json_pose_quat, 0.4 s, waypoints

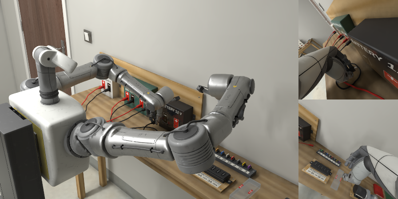R 545 -447 1199, 0 0 -100, 100 0 0, 25, tips 15 30 134, 26 71 135, 7 71 135, -11 44 71. L 670 73 940, 4 -1 -100, -18 -98 0, 10, tips 16 -37 134, 25 -63 135, 7 -64 135, -11 -46 60. Base. Camera -428 -1021 1859, 62 64 -45, 72 -69 1
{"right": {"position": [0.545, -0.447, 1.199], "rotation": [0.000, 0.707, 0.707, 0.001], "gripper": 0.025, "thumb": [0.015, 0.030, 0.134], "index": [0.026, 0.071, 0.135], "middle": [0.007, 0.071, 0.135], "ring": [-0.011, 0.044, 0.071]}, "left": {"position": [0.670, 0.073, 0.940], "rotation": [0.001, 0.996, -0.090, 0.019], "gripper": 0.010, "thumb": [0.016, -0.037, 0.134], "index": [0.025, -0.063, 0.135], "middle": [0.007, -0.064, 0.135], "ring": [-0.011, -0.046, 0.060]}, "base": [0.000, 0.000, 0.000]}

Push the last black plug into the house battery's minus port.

{"right": {"position": [0.546, -0.447, 1.199], "thumb": [0.015, 0.029, 0.134], "index": [0.026, 0.071, 0.136], "middle": [0.007, 0.072, 0.135]}, "left": {"position": [0.695, 0.065, 0.932], "rotation": [0.001, 1.000, -0.005, 0.028], "gripper": 0.000, "thumb": [0.016, -0.062, 0.124], "index": [0.023, -0.048, 0.129], "middle": [0.006, -0.052, 0.129], "ring": [-0.011, -0.046, 0.061]}, "base": [0.000, 0.000, 0.001]}
